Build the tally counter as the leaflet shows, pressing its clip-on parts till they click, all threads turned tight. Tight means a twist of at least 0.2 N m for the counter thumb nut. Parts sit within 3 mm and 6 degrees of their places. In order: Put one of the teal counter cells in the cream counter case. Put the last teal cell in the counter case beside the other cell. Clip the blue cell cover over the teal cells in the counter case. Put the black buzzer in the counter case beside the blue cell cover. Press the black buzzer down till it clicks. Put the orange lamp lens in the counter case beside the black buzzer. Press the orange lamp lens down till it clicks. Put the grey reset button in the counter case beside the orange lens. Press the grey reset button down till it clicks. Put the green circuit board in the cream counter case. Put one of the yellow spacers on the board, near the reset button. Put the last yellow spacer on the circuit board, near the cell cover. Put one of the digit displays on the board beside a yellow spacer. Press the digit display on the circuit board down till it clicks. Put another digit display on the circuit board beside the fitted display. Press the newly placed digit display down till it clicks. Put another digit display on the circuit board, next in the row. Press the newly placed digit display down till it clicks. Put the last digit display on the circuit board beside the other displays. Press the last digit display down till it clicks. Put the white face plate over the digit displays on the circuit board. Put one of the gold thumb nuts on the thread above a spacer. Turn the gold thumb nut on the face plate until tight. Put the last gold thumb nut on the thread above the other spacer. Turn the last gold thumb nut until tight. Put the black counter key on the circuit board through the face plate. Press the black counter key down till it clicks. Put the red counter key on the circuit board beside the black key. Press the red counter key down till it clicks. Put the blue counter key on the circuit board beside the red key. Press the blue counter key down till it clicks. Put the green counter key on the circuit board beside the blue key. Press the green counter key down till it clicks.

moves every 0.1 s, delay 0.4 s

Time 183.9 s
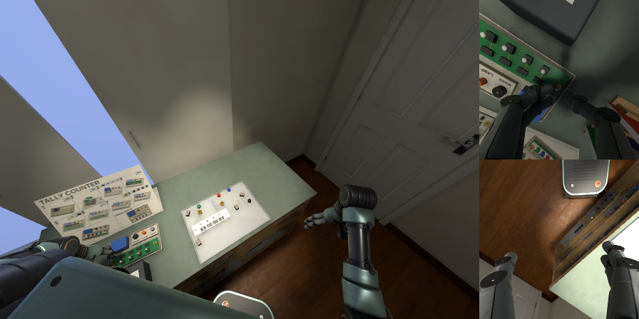C546 R586662312500600500403500523126t500425646i512574647m488574647e570630238 L354702289501600503446504416015t500517645i512484647m488484647e367577245 E514546

L537502532500515500500t500502500
L545502537500517500500
L546502539499517501500
L547502540500517501500
L546502539500517500500
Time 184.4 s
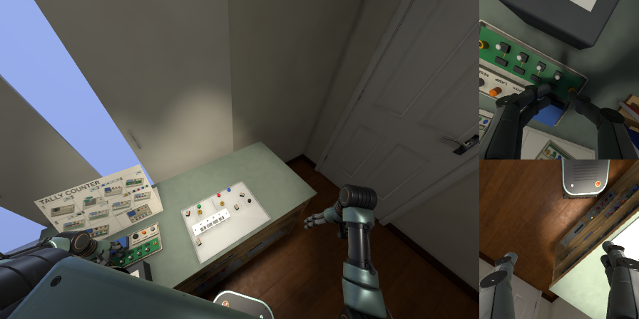C546 R586662312500600500403500523126t500425646i512574647m488574647e571630239 L364702298502600503435504424026t500522646i512479647m488479647e369583245 E514546

L547502539500517500500
L548502540500517501500
L547502539500516501500
L547502540500517500500
L547502540500517500500
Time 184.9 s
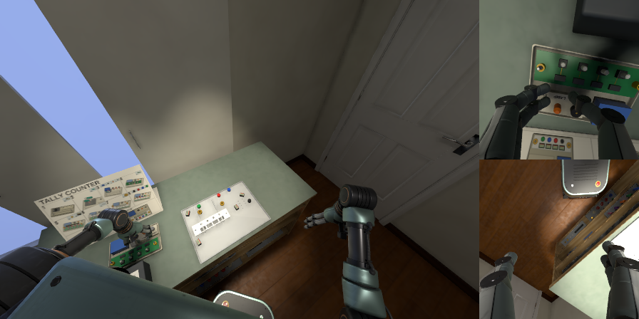C546 R586662312500600500403500523126t500425646i512574647m488574647e570630238 L388704319502600501415503447027t500523646i512478647m488479647e383606249 E514546

L546502538500517501500
L543502535500517501500
L536502530500516501500
L528501523500514501500
L522500518501512501500
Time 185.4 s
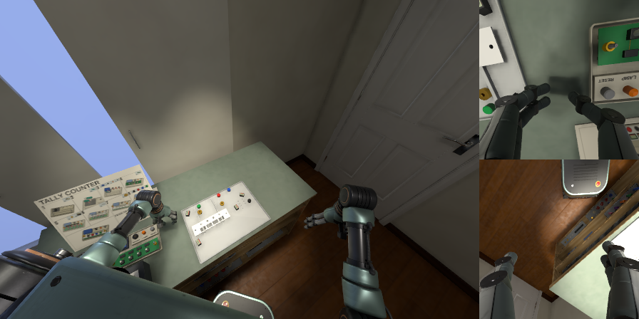C546 R586662311500600500403500523126t500425646i512574647m488574647e570630238 L411706340502600500403502475027t500523646i512478647m488479647e407622264 E514546

L514500511501508500500
L508500506500505500500
L503499502500502500500
hold
hold
